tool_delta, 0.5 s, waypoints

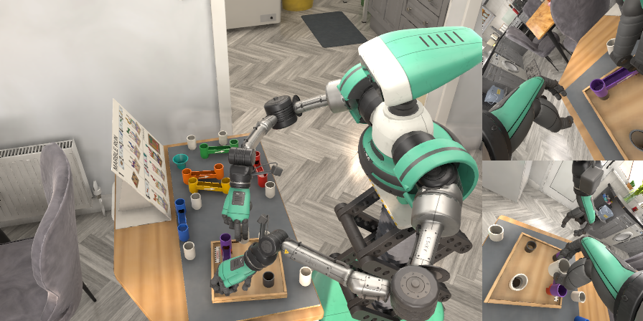R -32 1052 929, 0 100 0, -16 0 -99, 26, tips 15 25 124, 23 66 125, 6 67 125, -10 42 56, -22 42 51. L -62 1086 760, -1 100 0, 100 1 3, 46, tips 15 -16 124, 23 -78 126, 6 -77 125, -10 -40 66, -21 -39 59. Base. Camera 1942, -2 64 76, 100 4 0

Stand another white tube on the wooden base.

R578563531500500500485t503524492i499488497m500488496r500500500l501499501 L432511506499500501500t500500500i500500500m500500500r500500500l500500500 B500500500
